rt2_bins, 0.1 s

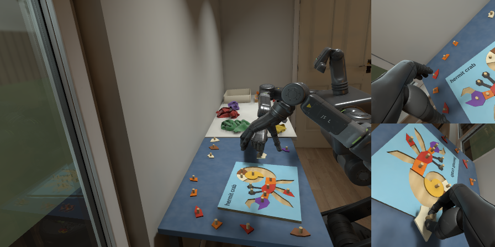R 412 46 75, 6 -8 -99, 26 96 -6, 1, tips 15 34 124, 16 55 125, 6 45 63, -10 42 56, -22 42 51. L 420 420 282, 0 0 -100, -98 19 0, 96, tips 15 12 123, 21 -106 124, 4 -106 125, -13 -107 122, -28 -104 102. Base. Camera 441 1207 639, 29 -91 -30, -96 -27 -11

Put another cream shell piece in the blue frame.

0 135 135 127 126 126 97 255 128 128 128 128 128 128 128 128 128 128 128 128 128 128 128 128 128 128 128 128 128 0 128 128 128 128 128 128 128 128 128 128 128 128 128 128 128 128 128 128
